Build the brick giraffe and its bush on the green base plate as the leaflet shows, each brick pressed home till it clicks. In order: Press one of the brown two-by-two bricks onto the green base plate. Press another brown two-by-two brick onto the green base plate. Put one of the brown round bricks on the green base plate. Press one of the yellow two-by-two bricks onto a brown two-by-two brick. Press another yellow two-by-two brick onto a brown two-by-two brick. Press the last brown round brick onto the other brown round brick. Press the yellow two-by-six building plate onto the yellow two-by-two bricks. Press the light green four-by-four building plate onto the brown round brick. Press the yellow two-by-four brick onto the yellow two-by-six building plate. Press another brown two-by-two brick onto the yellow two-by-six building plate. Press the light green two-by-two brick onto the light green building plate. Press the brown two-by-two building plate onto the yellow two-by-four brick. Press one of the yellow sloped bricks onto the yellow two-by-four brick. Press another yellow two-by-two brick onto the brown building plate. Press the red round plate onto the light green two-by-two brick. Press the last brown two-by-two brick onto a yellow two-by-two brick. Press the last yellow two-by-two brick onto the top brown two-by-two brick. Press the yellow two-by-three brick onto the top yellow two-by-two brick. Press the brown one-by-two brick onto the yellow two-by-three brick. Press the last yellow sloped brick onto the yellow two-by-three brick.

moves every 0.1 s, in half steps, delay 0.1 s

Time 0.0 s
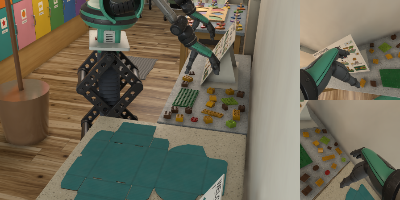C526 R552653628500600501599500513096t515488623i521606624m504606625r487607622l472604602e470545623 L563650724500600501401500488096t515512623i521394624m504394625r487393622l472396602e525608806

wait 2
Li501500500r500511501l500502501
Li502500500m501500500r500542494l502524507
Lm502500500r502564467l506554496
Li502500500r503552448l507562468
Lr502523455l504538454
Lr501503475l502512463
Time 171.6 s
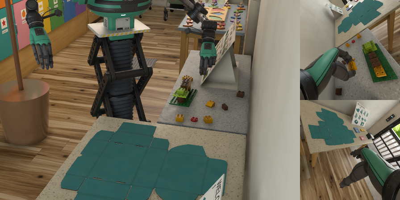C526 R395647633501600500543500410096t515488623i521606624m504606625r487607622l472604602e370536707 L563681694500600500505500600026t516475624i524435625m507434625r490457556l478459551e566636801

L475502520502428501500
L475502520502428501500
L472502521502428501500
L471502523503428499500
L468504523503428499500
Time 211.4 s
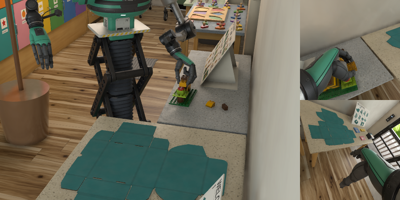C526 R395647633501600500543500410096t515488623i521606624m504606625r487607622l472604602e370535707 L539682669488590459404500527026t515475624i525435626m506434625r490459560l479460554e550654775

L516464589500504500500
L513474579500504500500e537458576
L509494553r499499498l500499498e527464554
L504514530e514478533
L502514513e505492516
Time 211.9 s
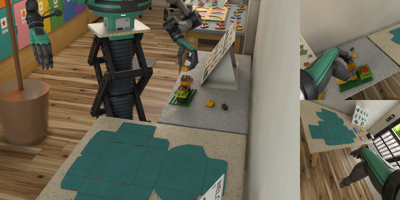C526 R395647633501600500543500410096t515488623i521606624m504606625r487607622l472604602e370536707 L543675690487590459405500531026t514475624i524435626m506434625r490458557l479459552e559645795

hold
hold
hold
L498512496503498499500
L497524494504496498500
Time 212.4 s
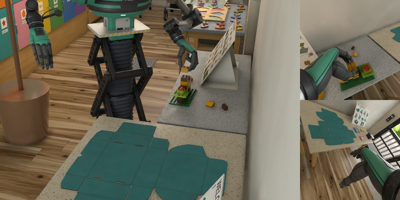C526 R395647633501600500543500410096t515488623i521606624m504606625r487607622l472604602e370536707 L543676692487590460405500531026t514475624i524435626m506434625r490458556l478458551e559644797

L498524495
L501518498
L500516500t505470489r500499500
L499514502
L501514503
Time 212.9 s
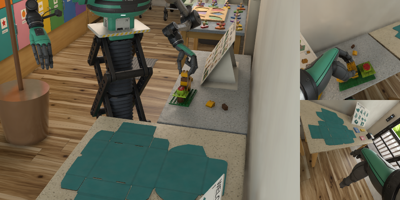C526 R395647633501600500543500410096t515488623i521606624m504606625r487607622l472604602e370536707 L543682691488591461404500529026t514475624i524435626m506434625r490458556l478458551e557646796

L501520503
L500524500
L500528500
hold
hold
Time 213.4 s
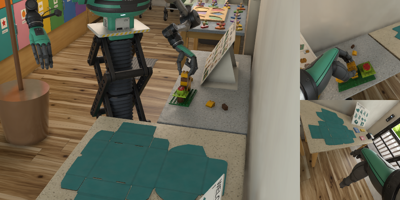C526 R395647634501600500543500410096t515488623i521606624m504606625r487607622l472604602e370536707 L543683691489591459404501529025t516475624i524435625m506435624r490457556l478458551e557646797

L500520500
L499516502
L500516500
L500516500
hold
hold
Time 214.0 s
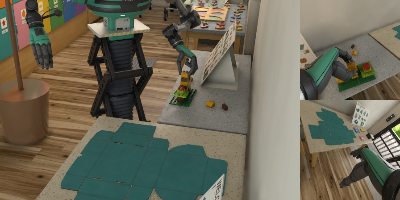C526 R395647634501600500543500410096t515488623i521606624m504606625r487607622l472604602e370536707 L543683691488591460404501529026t516475624i525435625m506435624r490457556l478458551e557646797

L499504502
L499496502
L500496500500502500500
L500496500497504501500
L501500503
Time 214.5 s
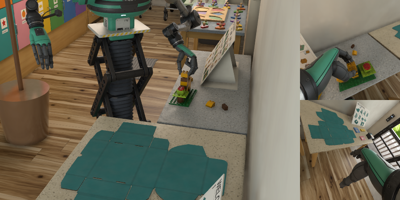C526 R395647633501600500543500410096t515488623i521606624m504606625r487607622l472604602e370536707 L543682691488591460405500530026t515475624i524435625m506434625r490457556l478458551e557646797

L501504503500502500500
L502506501
L500508500
hold
hold
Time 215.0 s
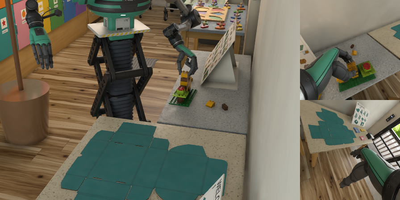C526 R395647633501600500543500410096t515488623i521606624m504606625r487607622l472604602e370536707 L543683691487591460405501531026t516475624i524435625m506435625r490457556l478458551e557645798

L500500500
L500494500
L500494500501500498500
L501496498502500497500
L501500498e505500491
L498504499e505498496
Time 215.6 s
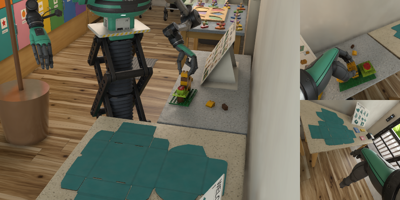C526 R395647633501600500543500410096t515488623i521606624m504606625r487607622l472604602e370536707 L543682691488591461405501531026t516475624i524435625m506435625r490457556l478458551e557646797

L500506500
L500506500
hold
hold
hold
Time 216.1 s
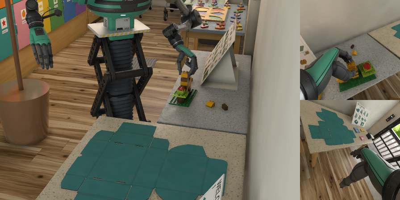C526 R395647633501600500543500410096t515488623i521606624m504606625r487607622l472604602e370536707 L543683691489591461405502532026t516475624i524435625m506435625r490457556l478458551e558645796

L500512500
L500520500
L499522502
L500522500
L500522500
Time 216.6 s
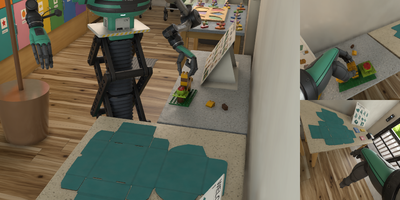C526 R395647634501600500543500410096t515488623i521606624m504606625r487607622l472604602e370536707 L543684691489591460405502532026t516475624i524435625m506435625r490457556l478458551e558645797

hold
L500516500
L500510500
L500510500
hold
hold
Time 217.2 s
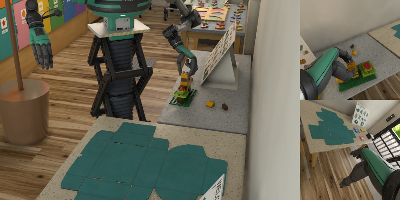C526 R395647633501600500543500410096t515488623i521606624m504606625r487607622l472604602e370536707 L543683691489591461405502532026t516475624i524435625m506435625r490457556l478458551e558645797

L500506500t501484496i498508498m500507498
L500500500t500501500i500501500m500501500
L500500500i500499500m500499500
L500496500t500501500i500499500m500499500
L499478502t500501500i500498500m500498500
L502454501500502500500t500502500i500497500m500497500
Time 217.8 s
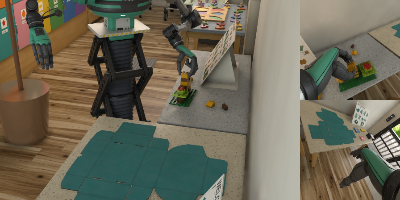C526 R395647633501600500543500410096t515488623i521606624m504606625r487607622l472604602e370536707 L543683691488592461405501531030t516478624i524433626m506433625r490457556l478458551e558645797

L511424504504520498500t500507500i500490500m500491500r500502503l500501503e541464500
L525412512509538496500t500511500i500486500m500486500r500503504e572426515
L546438528510554494500t499508500r500502506l501502506e576388552
L560476541510562494500l500501503e568354580
L546502544508560493500i499498500e549352571
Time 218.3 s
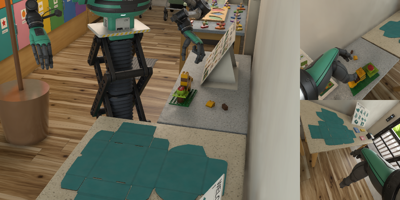C526 R395647633501600500543500410096t515488623i521606624m504606625r487607622l472604602e370535707 L550667696481594471419502558054t515488624i524419626m506419625r490460561l478460555e569631801

L522514538506554494500r500500502l500500502e517400551
L509524537506550494500r500500502e487460548
L509530542507554492500r500500502e471490550
L507538552507564488500r500500502l501500502e469494547
L505542556503572486500r500500502e473494540
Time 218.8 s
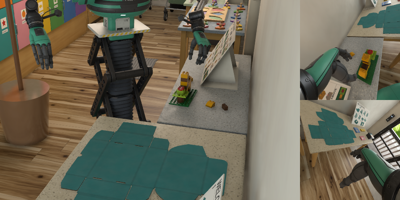C526 R395647633501600500543500410096t515488623i521606624m504606625r487607622l472604602e370536707 L555672708477597489458500591056t515488624i523418626m506418625r490460564l478460558e573610817

L501546558502574485500e476498530
L498546556500572484500l500501501e477506524
L494546559500572484500e475516520
L492550562497574485500e464536519
L493552565494574485500e457544519
